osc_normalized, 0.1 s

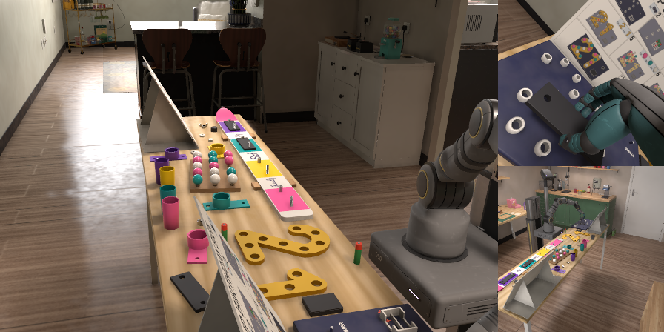R 325 467 80, 0 0 -100, 100 -2 0, 37, tips 13 14 105, 18 63 105, 4 64 105. Base. Camera 761 879 589, -25 -90 -36, -97 26 2

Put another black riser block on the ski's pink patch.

[0.013, -0.035, 0.004, 0.000, 0.000, 0.000, 0.45, 0.000, 0.000, 0.000, 0.000, 0.000, 0.000, 0.000, 0.000, 0.000, 0.000, 0.000, 0.000]
